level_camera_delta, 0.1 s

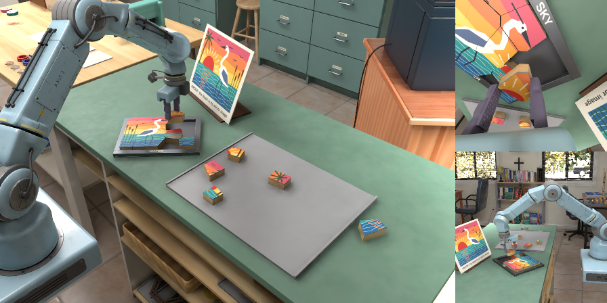R -167 674 1152, -4 99 -9, 37 10 92, 45. Base. Camera 754, 0 59 81, 100 1 0

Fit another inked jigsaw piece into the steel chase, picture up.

R495507507500494500491 B500500500
